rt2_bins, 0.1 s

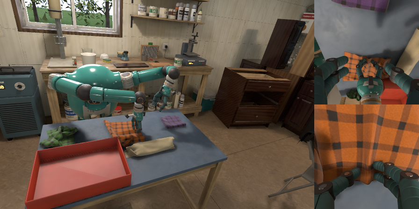R 464 204 17, -4 -1 -100, -100 -5 4, 23, tips 0 -20 145, 12 20 146, -12 20 146. L 447 345 164, 1 -37 -93, 100 2 0, 67, tips 0 43 146, 12 -41 147, -12 -41 147. Base. Camera 1330 -113 689, -79 40 -46, 40 91 11

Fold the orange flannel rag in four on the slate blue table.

0 128 128 128 128 128 128 175 128 126 128 128 129 128 128 130 128 128 128 128 128 128 128 120 128 128 128 128 128 128 128 128 128 128 128 128
